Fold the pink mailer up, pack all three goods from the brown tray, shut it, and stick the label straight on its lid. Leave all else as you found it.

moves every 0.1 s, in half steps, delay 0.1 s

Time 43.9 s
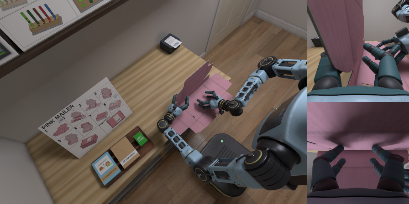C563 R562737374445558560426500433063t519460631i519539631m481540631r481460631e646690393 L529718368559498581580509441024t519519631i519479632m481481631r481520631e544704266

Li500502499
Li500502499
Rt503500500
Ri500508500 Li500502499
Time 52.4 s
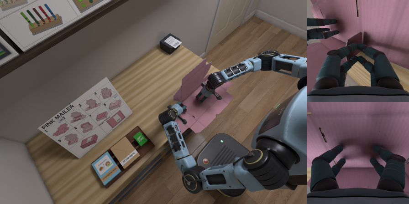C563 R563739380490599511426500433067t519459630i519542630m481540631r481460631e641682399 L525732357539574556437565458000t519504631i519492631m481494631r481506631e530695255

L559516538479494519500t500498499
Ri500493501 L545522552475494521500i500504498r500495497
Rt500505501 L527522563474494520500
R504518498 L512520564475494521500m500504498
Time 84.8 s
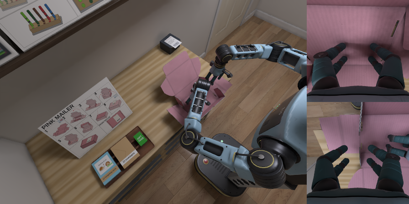C563 R577715397501600500423500437045t518469631i519531631m481531631r481469631e651674406 L547740370494600507424500435054t519535631i519465631m481465631r481535631e529683293

R476542504
R474556507
R480554509
R488538508
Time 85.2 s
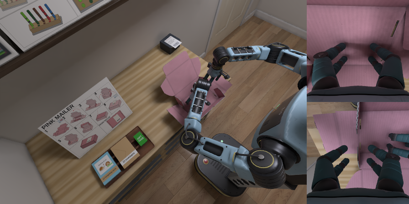C563 R574719397501600500423500437045t518469631i519531631m481531631r481470631e649676405 L547740370494600507424500435054t519535631i519465631m481465631r481535631e529683293

hold
hold
hold
hold
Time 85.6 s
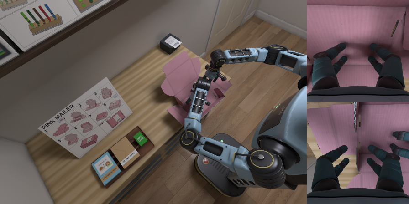C563 R572725398501600500423500437045t518469631i519531631m481531631r481470631e648677404 L547740370494600507424500435054t519535631i519465631m481465631r481535631e529683293

Lt500501500
Rm500492500r500508500
Rm500488501r500512500
Rm500483497r500517497
Rm500483496r500517496
Rm500483495r500517495
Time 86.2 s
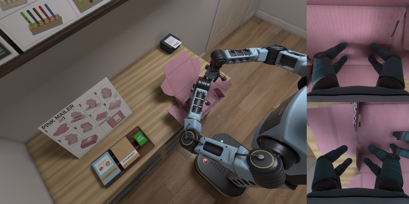C563 R572725398501600500423500437045t518469631i519531631m481521631r481480631e648677404 L547740370494600508424500435054t519535631i519465631m481465631r481535631e529683293

Rm500485496r500515496 Lt500500501
Rm500487496r500512496
Rm500486495r500514495
Rm500485493r500515493
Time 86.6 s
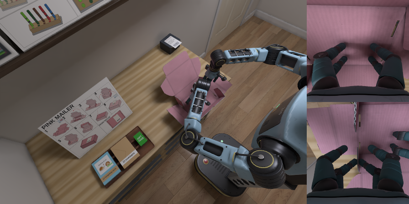C563 R573725398500600500423500437045t518469631i519531631m481507628r481493628e648677404 L547740370494600507424500435054t519535631i519465631m481465631r481535631e529683293

Rm500486493
hold
hold
Lt500501501
hold
R500504500
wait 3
R509508486
R519516474e517504501
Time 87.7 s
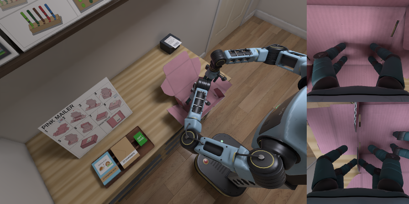C563 R573725398500600500423500436045t518469631i519531631m481507628r481493629e648677404 L547740370494600507424500435054t519535631i519465631m481465631r481535631e529683293

R525524463
R526530462
R523536465
R521536468
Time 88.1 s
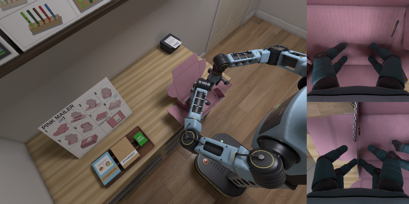C563 R576729393500600501423500437045t518469631i519531631m481507628r481493629e651678404 L547740370494600507424500435054t519535631i519465631m481465631r481535631e529683293

R514528476
hold
hold
hold
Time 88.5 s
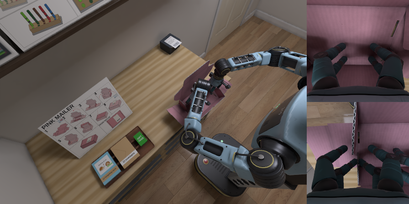C563 R579733390500600500423500437045t518469631i519531631m481507628r481493629e653680403 L547740370494600507424500435054t519535631i519465631m481465631r481535631e529683293

hold
Rt500516500i500488500
Rt500522499i500482497
Rt500522498i500483497
R500500497500500500500t500518496i500483496
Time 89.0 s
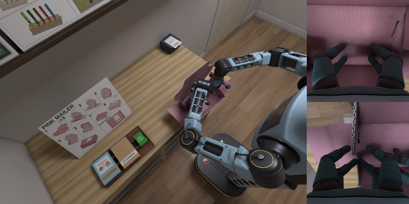C563 R579733390500600500423500437025t518481631i519523631m481507628r481493629e654680403 L547740370494600507424500435054t519535631i519465631m481465631r481535631e529683293

Ri500485496 Lt500501500
Ri500486496
Rt501509496i500485493
hold
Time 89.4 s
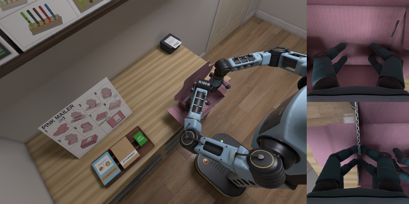C563 R578733390500600500423500437000t518495629i519510629m481507628r481493629e654680403 L547740370494600507424500435054t519535631i519465631m481465631r481535631e529683293

hold
R499508502t500508496
R495516506t500512494
R492522509t499515492
R491528511t499519489 Lt500501501
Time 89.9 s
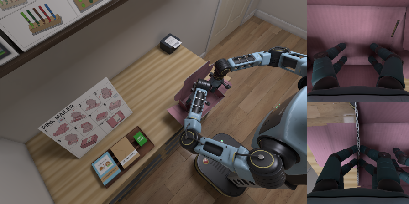C563 R578733390500600500423500437000t519495629i519509629m481507628r481493628e653680402 L547740370494600508424500435054t518535631i519465631m481465631r481535631e529683293

R490534512t500521487
R490538512t500522485i500484492m500487494r500514493
R488536506498500496500 Lt501501501
R484530497499500494500
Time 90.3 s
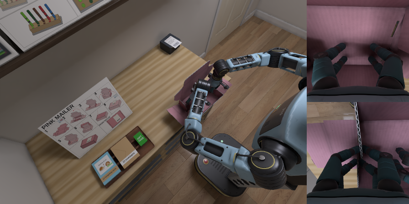C563 R577736391500600501423500437000t518499628i519513629m481506628r481493628e652681402 L547740370494599508424500435054t518535631i519465631m481465631r481535631e529683293

R483528492499500494500
R485526490
R488528493
R491528495
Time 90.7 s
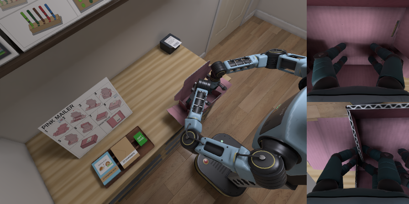C563 R576739391502600501423502437000t518501627i519514630m481504627r481491628e650682401 L547740370493599508424500435054t518536631i519465631m481465631r481535631e529683293

hold
R496524499t502498501
Rt503496501
Rt503496501
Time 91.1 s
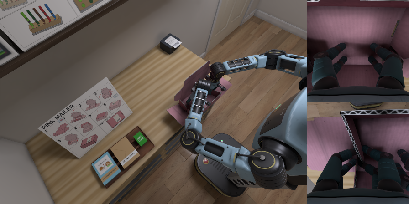C563 R575740390502600501423502436000t518501627i519514630m481504627r481491628e649682400 L547740370493599508424500435054t518535631i519465631m481465631r481535631e529683293

Rt503502499
Rt501509496 Li500497501
Rt500515494 Lt501501500
L501500496
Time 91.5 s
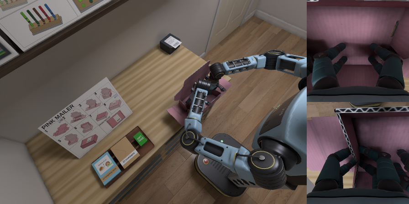C563 R574740390502600501423502437000t520493629i519507628m481504627r481491628e648683400 L547740370493599508424500435054t519535631i519465631m481465631r481535631e529683293

L505464491
L507426488
L509392489i500501500
L495388475505502497500t499500500i500502499
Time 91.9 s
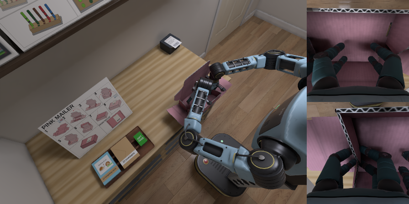C563 R574740390502600501423502436000t520495630i519509628m481504627r481491628e649683400 L548733369493599508424500435057t519535631i519462632m481465631r481535631e528683292

L465398448514504486500i500503499
R500518500500502500500 L432412419524504476500
R501518498505502504500 L407424399532506467500
R501518498509500508500 L392442389535506466500
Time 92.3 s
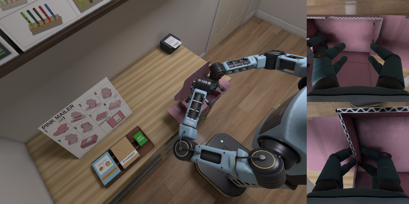C563 R574740390502600501423502436000t520495629i519509628m481504627r481491628e649683400 L544718362499599515423509437055t519535631i519465631m481465631r481535631e520679283

R501516498511500509500 L381470386533506465500
R501516498512500510500 L374496388530506465500
R501516498512500510500 L369514389528506466500
R503514497512500510500 L374530398528506466500
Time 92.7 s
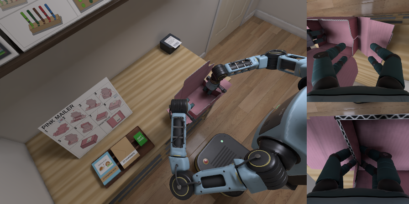C563 R574740390498600506423502437000t520496629i519509628m481505627r481491629e651683401 L526711344519592534426536444055t518535631i519465631m481465631r481535631e515675251

R503514497512502510500 L388556412527506463500
L409584434525506463500
R500516497507502508500 L433610462516504467500
R500516497503500505500 L460606483507502475500
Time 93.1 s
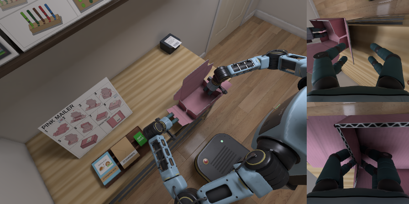C563 R575740390493599512422502437000t520496629i519510628m481505628r481491629e653683401 L505721328542578547436562455055t518535631i519465631m481465631r481535631e518671235

L484574495
hold
hold
hold
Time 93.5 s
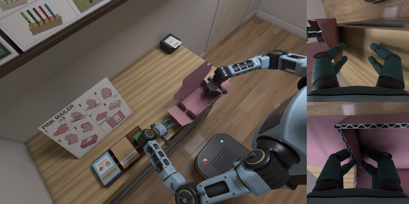C563 R575740390492599513423502437000t520496629i519510628m481505628r481491629e653683401 L502732327549572548441568457055t518535631i519465631m481465631r481535631e519677240

L500500500
hold
R500516497505502504500
R500516497508502506500
R500516497511500509500
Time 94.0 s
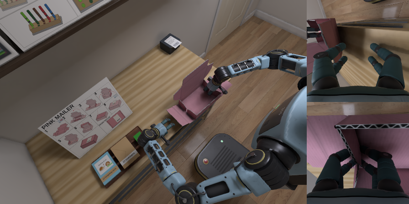C563 R575740390492599513423502437000t520496629i519510628m481505628r481491629e653683401 L502732327548573548441568457055t518535631i519465631m481465631r481535631e519677240

R500516497511500509500
R500516497
hold
hold
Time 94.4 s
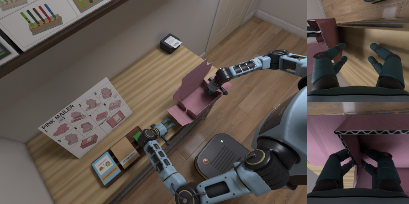C563 R575739390489598517423502437000t520496628i519510628m481505628r481491629e654683401 L502732327548573548441568457055t518535631i519465631m481465631r481535631e519677240

L516504518498502499500
L531504535500502497500
L539496541509504489500
L538486536519504477500
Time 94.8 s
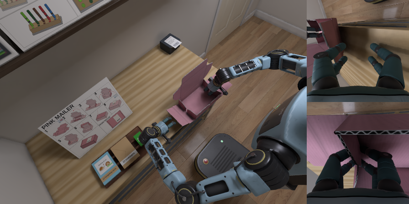C563 R575739390489598517423503437000t520496628i519510628m481505628r481491629e654683401 L505732330550573548441568457055t518535631i519465631m481465631r481535631e519678242

L535476530525504469500
L535470530525502469500e509518515
L541462536e504508508
L550456540e499498502
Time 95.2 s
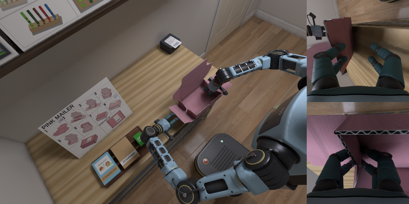C563 R575739390489598517423502437000t520496628i519510628m481505628r481491629e654683401 L511728336561557555452582468055t518535631i519465631m481465631r481535631e521682245

L558456547500500500500
L561462549497500503500
L558478549497500503500
L555492547496500502500m500499500
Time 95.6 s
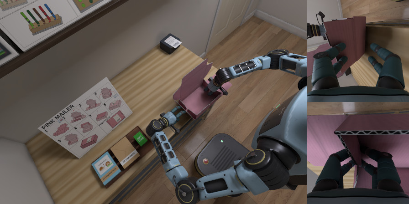C563 R575739390489598517423502437000t520496628i519510628m481505628r481491629e654683401 L520721344561557555453582468054t518535631i519465631m481466631r481535631e521682245

L552504544495500503500
L549506545492500507500
L552510544486500514500
L551510541481498521500
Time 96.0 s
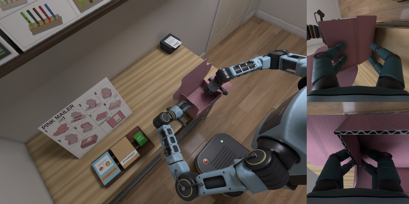C563 R575739390489598517423502437000t520496628i519510628m481505628r481491629e654683401 L528721350560559553451580466054t518535631i519465631m481465631r481535631e521684249

L545512536475498531500i500499500
L536516529471496536500
L526518521466496542500i500497501
L519518515464496545500i500497501
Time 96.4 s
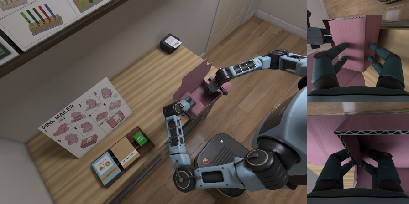C563 R575739390489598517423502437000t520496628i519510628m481505628r481491629e654683401 L536724356548576544439565454053t518535631i519466631m481465631r481535631e520683256

L512518510464496545500
L508518509466498542500
L503514505476498530500
hold
